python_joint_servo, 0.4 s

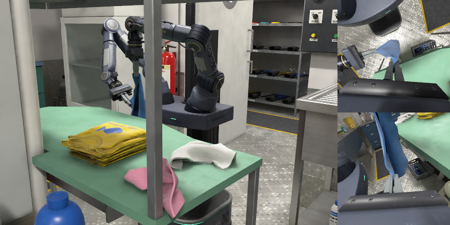R joints 44 29 29 133 51 39 -133, 339 -88 867, 13 88 -46, 95 -24 -20, 3. L joints 5 46 77 90 -51 100 -133, 382 5 1030, 0 0 -100, 48 88 0, 4. Torso joints 435. Base. Camera 1480 1181 1267, -72 -64 -26, -66 75 0
right.servo_j([0.765, 0.512, 0.511, 2.314, 0.889, 0.672, -2.319])
right.gripper.move(0.003)
left.servo_j([0.089, 0.805, 1.341, 1.569, -0.881, 1.748, -2.325])
left.gripper.move(0.004)
torso.move(0.435)
base.move(0.000, 0.000, 0.000)

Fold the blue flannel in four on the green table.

right.servo_j([0.637, 0.367, 0.451, 2.269, 0.717, 0.701, -2.091])
right.gripper.move(0.000)
left.servo_j([0.119, 0.758, 1.308, 1.594, -0.845, 1.712, -2.076])
left.gripper.move(0.000)
